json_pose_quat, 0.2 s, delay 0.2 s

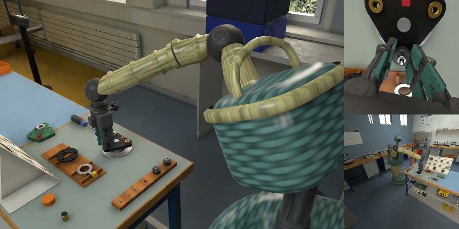R 824 -310 67, 1 -1 -100, -96 29 -1, 27. Base. Camera 6 331 805, 51 -68 -53, -81 -58 -3
{"arm": {"position": [0.824, -0.310, 0.067], "rotation": [0.001, -0.595, 0.804, -0.004], "gripper": 0.027}, "base": [0.000, 0.000, 0.000]}

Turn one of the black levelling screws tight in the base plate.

{"arm": {"position": [0.823, -0.309, 0.067], "rotation": [0.002, -0.575, 0.818, -0.003], "gripper": 0.038}}
